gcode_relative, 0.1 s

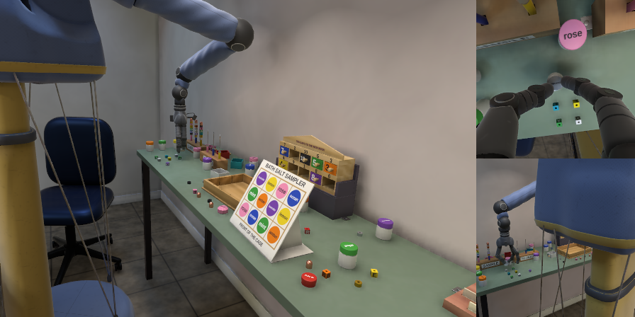R 605 27 66, 1 0 -100, -48 -88 -1, 36, tips 0 -14 175, 15 17 177, -15 71 181. Base. Camera -338 -1343 442, 68 68 -26, 72 -70 4

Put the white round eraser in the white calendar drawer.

G91 G1 X-11.9 Y-11.6 Z1.7 A-0.1 B0.1 C-7.8 S24.9
M100 (middle) 0.0 1.4 -0.7
